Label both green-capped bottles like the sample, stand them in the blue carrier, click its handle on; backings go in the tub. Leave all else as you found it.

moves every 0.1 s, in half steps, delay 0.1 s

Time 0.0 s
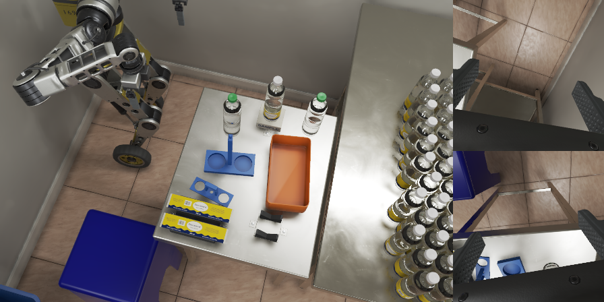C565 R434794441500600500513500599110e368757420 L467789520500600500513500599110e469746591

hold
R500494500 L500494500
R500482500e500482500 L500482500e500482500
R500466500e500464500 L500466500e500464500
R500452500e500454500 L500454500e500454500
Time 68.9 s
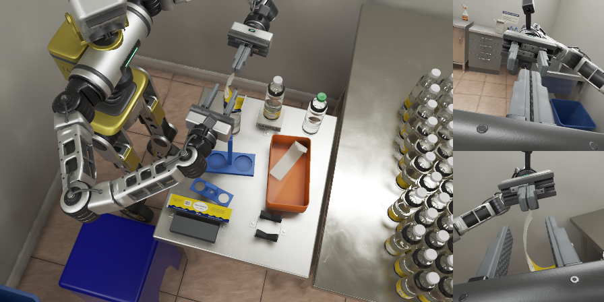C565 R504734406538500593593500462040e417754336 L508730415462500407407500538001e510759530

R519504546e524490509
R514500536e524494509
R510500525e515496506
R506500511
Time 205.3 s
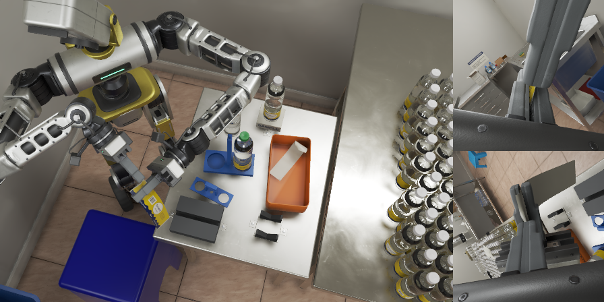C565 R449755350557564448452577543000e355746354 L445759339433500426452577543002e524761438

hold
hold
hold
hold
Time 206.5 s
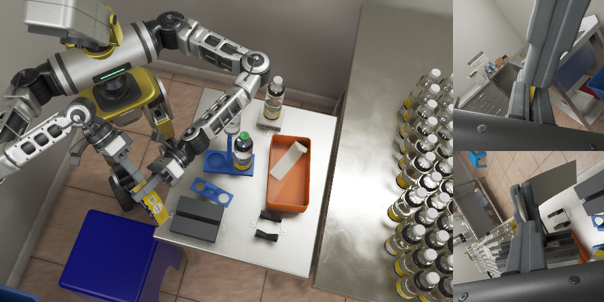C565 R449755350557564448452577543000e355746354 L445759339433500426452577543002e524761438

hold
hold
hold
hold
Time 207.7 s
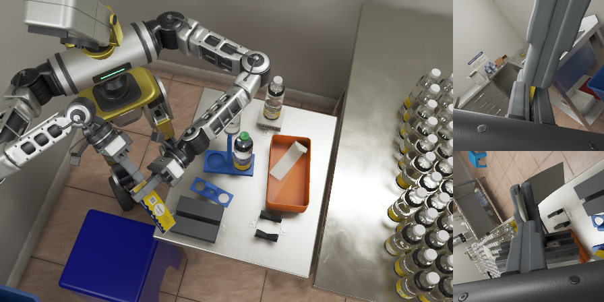C565 R449755350557564448452577543000e355746354 L445759339433500426452577543002e524761438

hold
hold
hold
hold
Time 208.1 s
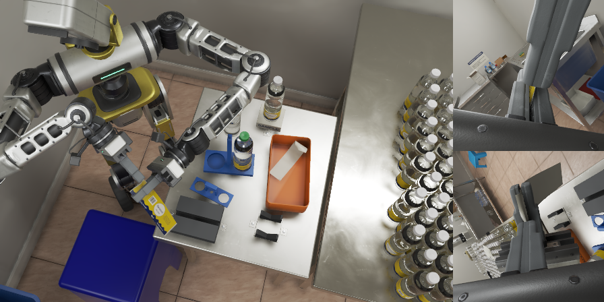C565 R449755350557564448452577543000e355746354 L445759339433500426452577543002e524761438

hold
hold
hold
hold
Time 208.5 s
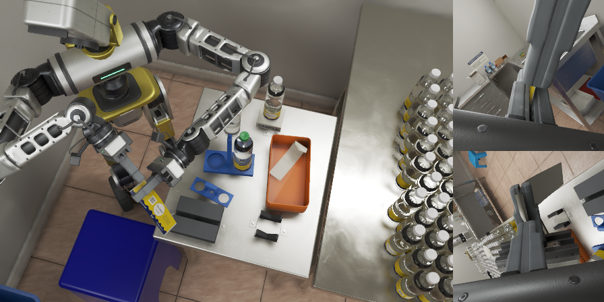C565 R449755350557564448452577543000e355746354 L445759339433500426452577543002e524761438

hold
hold
hold
hold
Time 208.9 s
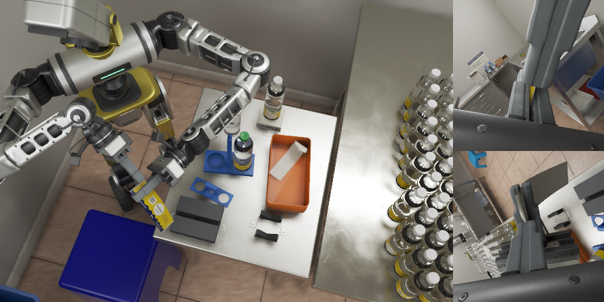C565 R449755350557564448452577543000e355746354 L445759339433500426452577543002e524761438

hold
hold
hold
hold
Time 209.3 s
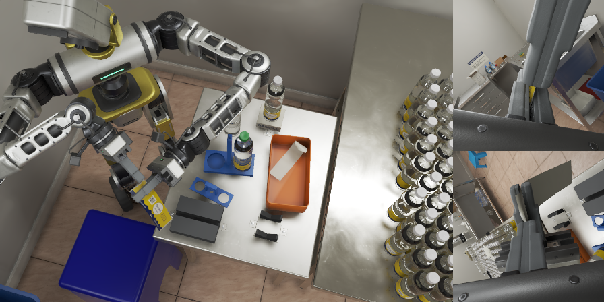C565 R449755350557564448452577543000e355746354 L445759339433500426452577543002e524761438

hold
hold
hold
hold
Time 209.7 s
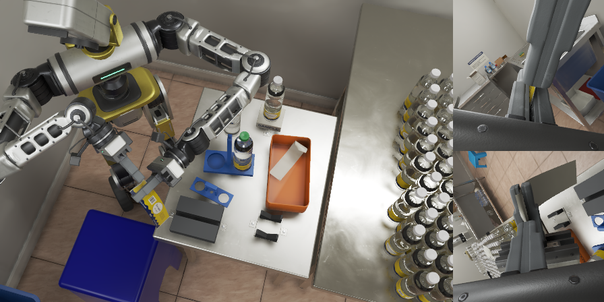C565 R449755350557564448452577543000e355746354 L445759339433500426452577543002e524761438

hold
hold
hold
hold
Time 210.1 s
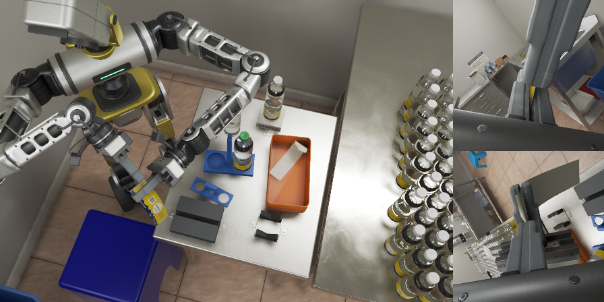C565 R449755350557564448452577543000e355746354 L445759339433500426452577543002e524761438

hold
hold
hold
hold
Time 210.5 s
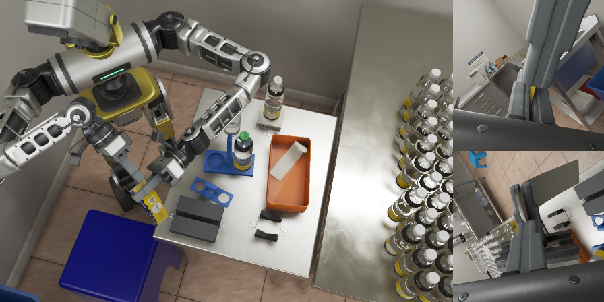C565 R449755350557564448452577543000e355746354 L445759339433500426452577543002e524761438

hold
hold
hold
hold
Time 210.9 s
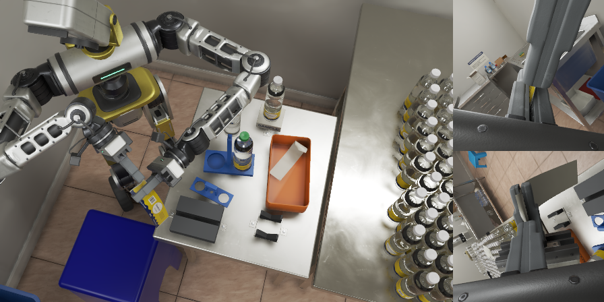C565 R449755350557564448452577543000e355746354 L445759339433500426452577543002e524761438

hold
hold
hold
hold
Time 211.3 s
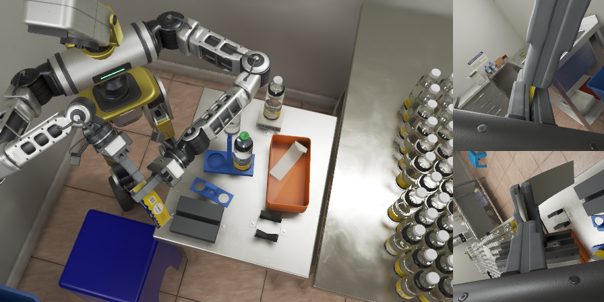C565 R449755350557564448452577543000e355746354 L445759339433500426452577543002e524761438

hold
hold
hold
hold
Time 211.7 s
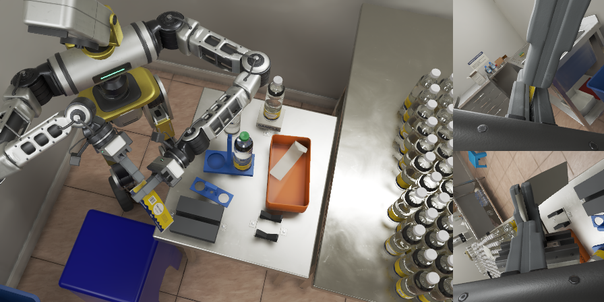C565 R449755350557564448452577543000e355746354 L445759339433500426452577543002e524761438

hold
hold
hold
hold
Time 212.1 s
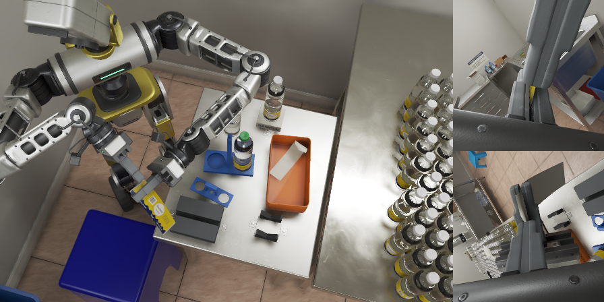C565 R449755350557564448452577543000e355746354 L445759339433500426452577543002e524761438

hold
hold
hold
hold
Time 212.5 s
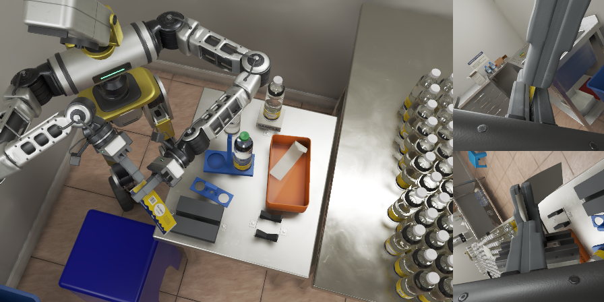C565 R449755350557564448452577543000e355746354 L445759339433500426452577543002e524761438

hold
hold
hold
hold
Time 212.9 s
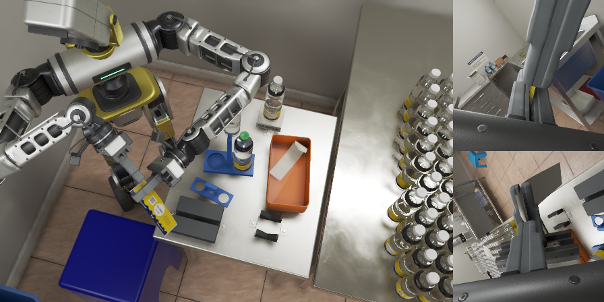C565 R449755350557564448452577543000e355746354 L445759339433500426452577543002e524761438

R498498502
R496496503
hold
hold
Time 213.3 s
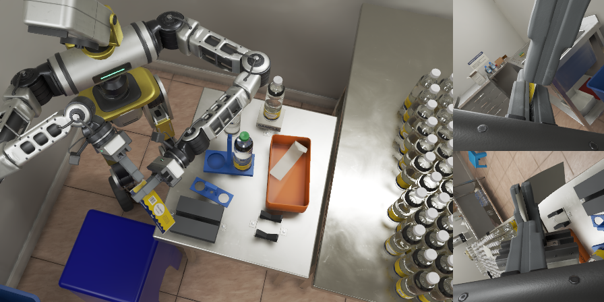C565 R449754350557564448452577543000e355746354 L445759339433500426452577543002e524761438

hold
hold
hold
hold
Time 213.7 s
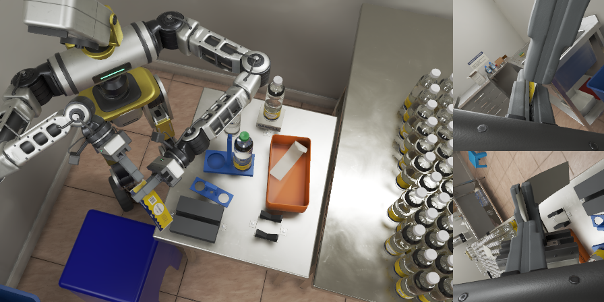C565 R449754350557564448452577543000e355745354 L445759339433500426452577543002e524761438

hold
R501498504502500500512
R501496508500500500507
R508496513
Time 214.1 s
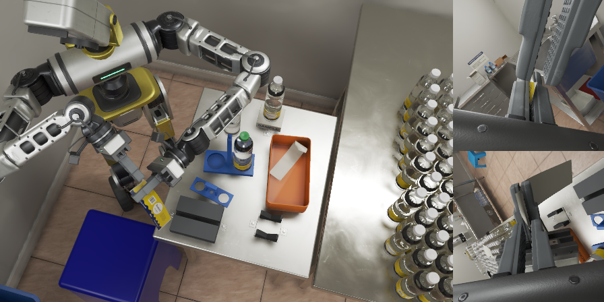C565 R449754351557564449452577543012e355745354 L445759339433500426452577543002e524761438

R517500516
R515504508
R510508498
R503506495
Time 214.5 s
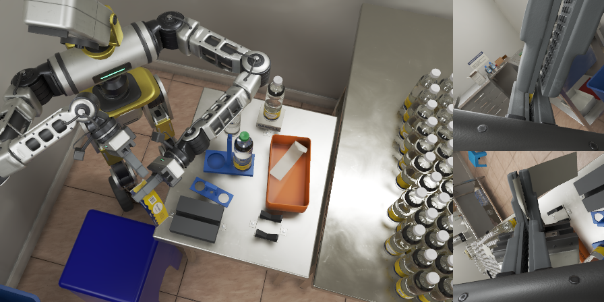C565 R452754353557564448452577542004e358744354 L445759339433500426452577543002e524761438

R499502496
R495500495
R490500489
R488500488
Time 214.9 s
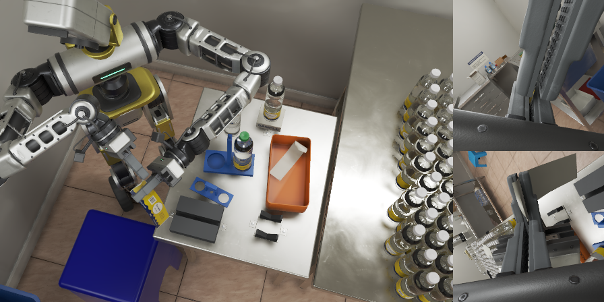C565 R451755352557564448452577543004e358745354 L445759339433500426452577543002e524761438

R490500489
R495500493
hold
hold
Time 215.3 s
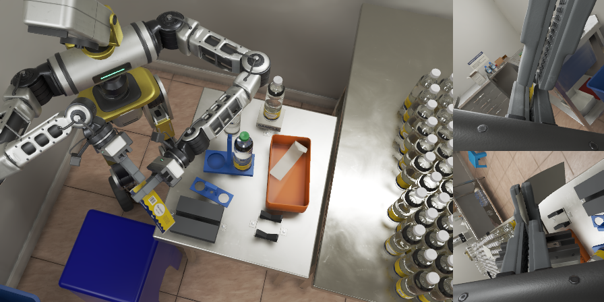C565 R450755350557564449452577543004e356746354 L445759339433500426452577543002e524761438

hold
hold
hold
hold
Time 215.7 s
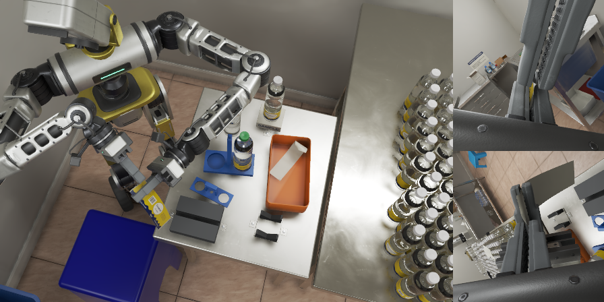C565 R450755350557564448452577543004e356746354 L445759339433500426452577543002e524761438

hold
hold
hold
hold
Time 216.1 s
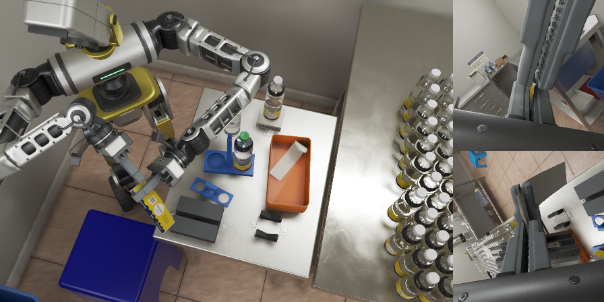C565 R450755350557564448452577543004e356746354 L445759339433500426452577543002e524761438

hold
hold
hold
hold
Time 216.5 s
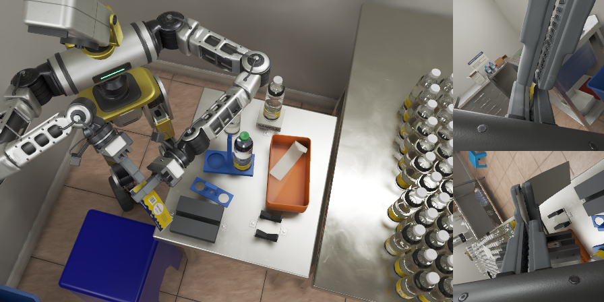C565 R450755350557564448452577543004e356746354 L445759339433500426452577543002e524761438

hold
hold
hold
hold
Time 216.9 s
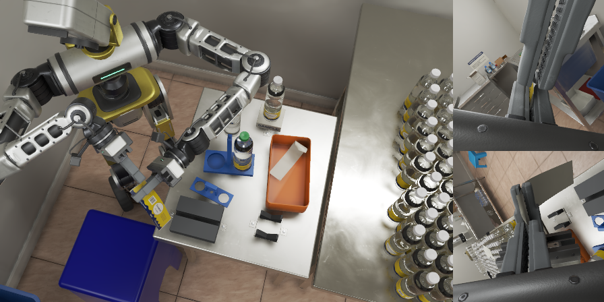C565 R450755350557564448452577543004e356746354 L445759339433500426452577543002e524761438

hold
hold
hold
hold
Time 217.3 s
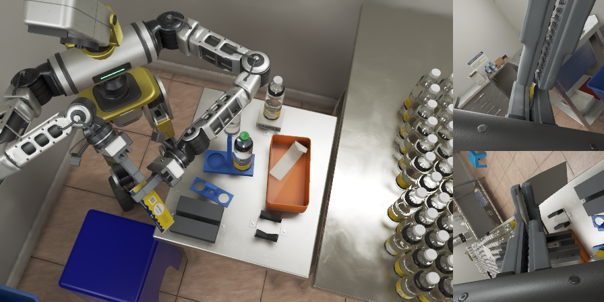C565 R450755350557564448452577543004e356746354 L445759339433500426452577543002e524761438

hold
hold
hold
hold
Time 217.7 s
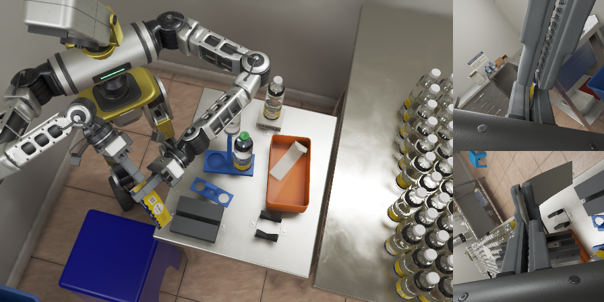C565 R450755350557564448452577543004e356746354 L445759339433500426452577543002e524761438

hold
hold
hold
hold
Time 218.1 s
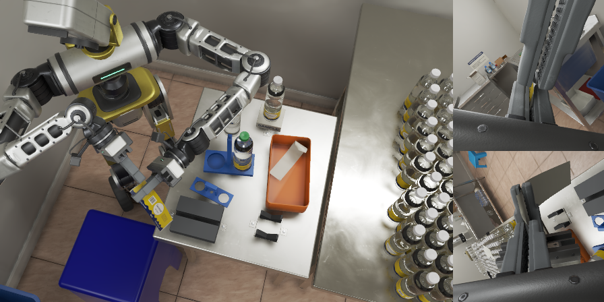C565 R450755350557564448452577543004e356746354 L445759339433500426452577543002e524761438

hold
hold
hold
R498498502500500500512
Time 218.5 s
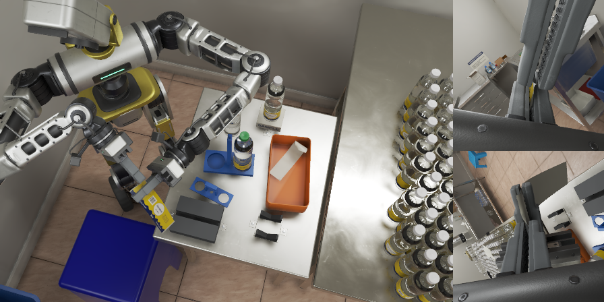C565 R450755350557564448452577543004e356746354 L445759339433500426452577543002e524761438

R496496503502500502500
R492492501512500512500
R490488498520500523500
R490488500522500525500
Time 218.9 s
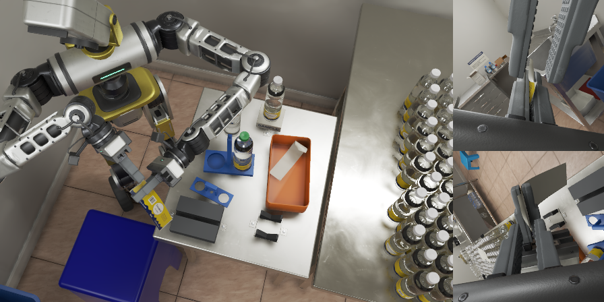C565 R448753350551573454446569548016e358743354 L445759339433500426452577543002e524761438

R492490499522500523500
R494494499514500514500
R498496500
hold
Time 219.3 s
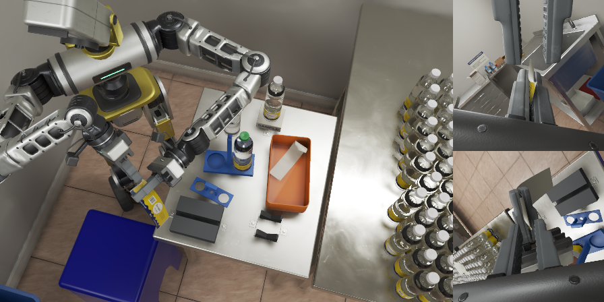C565 R447752350542582462439557555016e362740355 L445759339433500426452577543002e524761438

hold
hold
hold
hold
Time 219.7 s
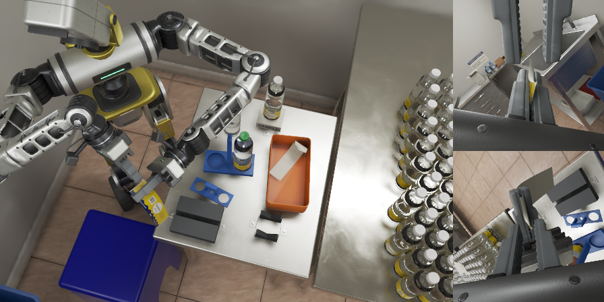C565 R447752350543582462439557555016e362740355 L445759339433500426452577543002e524761438

hold
hold
hold
hold
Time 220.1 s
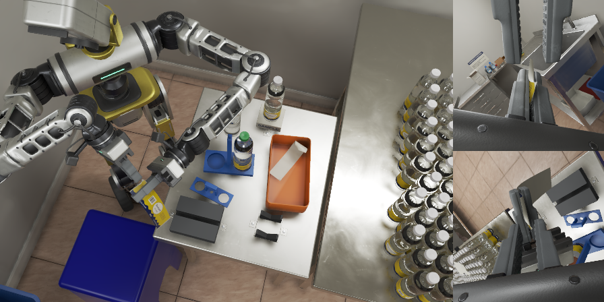C565 R447752350543582462439557555016e362740355 L445759339433500426452577543002e524761438

hold
hold
hold
hold
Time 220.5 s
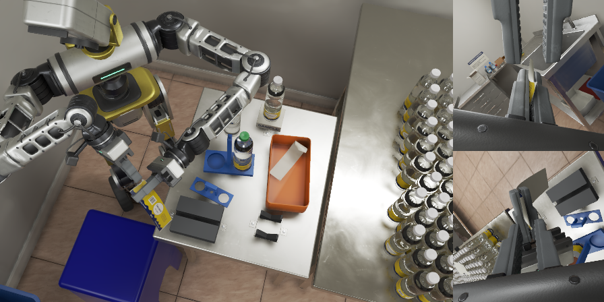C565 R447752350543582462439557555016e362740355 L445759339433500426452577543002e524761438

hold
hold
hold
hold
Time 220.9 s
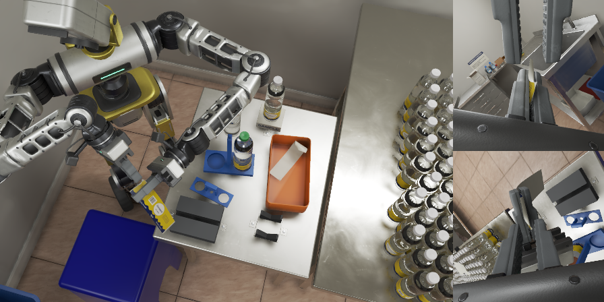C565 R447752350543582462439557555016e362740355 L445759339433500426452577543002e524761438

hold
hold
hold
hold
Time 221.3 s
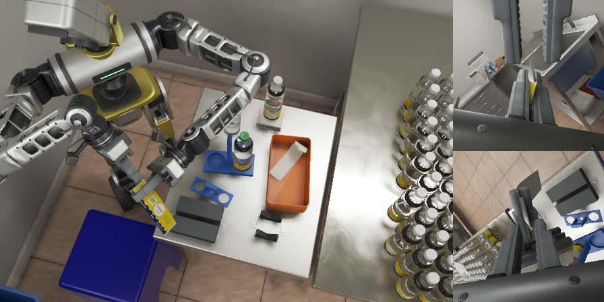C565 R447752350543582462439557555016e362740355 L445759339433500426452577543002e524761438

hold
hold
hold
hold
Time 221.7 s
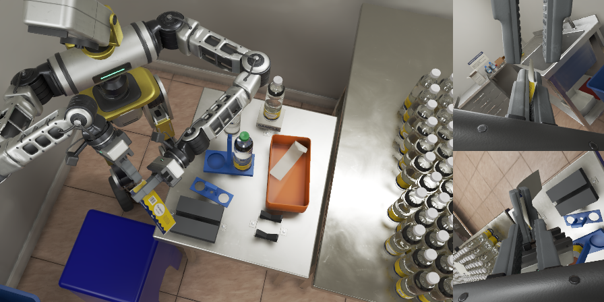C565 R447752350543582462439557555016e362740355 L445759339433500426452577543002e524761438

hold
hold
hold
hold
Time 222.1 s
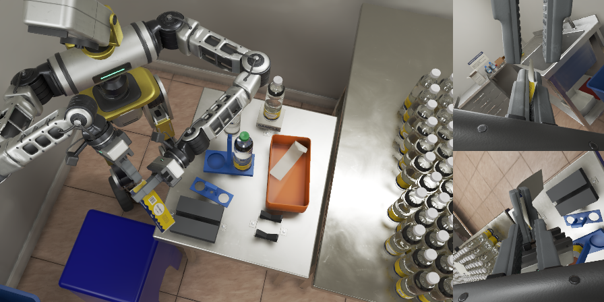C565 R447752350543582462439557555016e362740355 L445759339433500426452577543002e524761438

hold
hold
hold
hold
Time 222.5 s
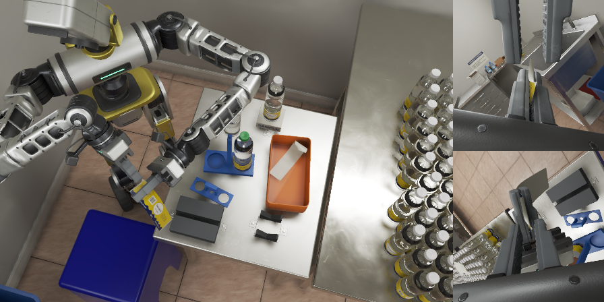C565 R447752350543582462439557555016e362740355 L445759339433500426452577543002e524761438

hold
hold
hold
hold
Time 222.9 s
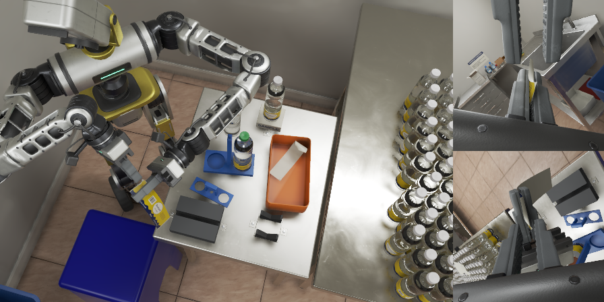C565 R447752350543582462439557555016e362740355 L445759339433500426452577543002e524761438

hold
hold
hold
hold
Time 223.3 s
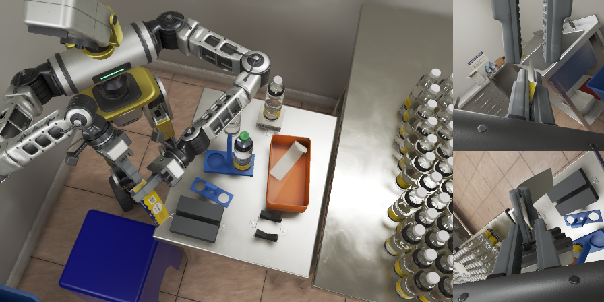C565 R447752350543582462439557555016e362740355 L445759339433500426452577543002e524761438

hold
hold
hold
hold
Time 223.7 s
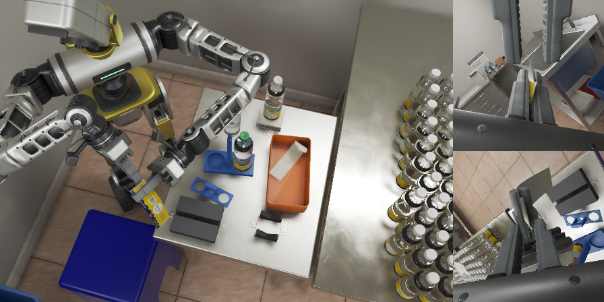C565 R447752350543582462439557555016e362740355 L445759339433500426452577543002e524761438

hold
hold
hold
hold
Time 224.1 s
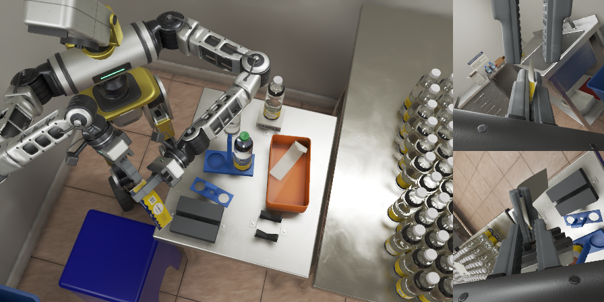C565 R447752350543582462439557555016e362740355 L445759339433500426452577543002e524761438

hold
hold
hold
hold
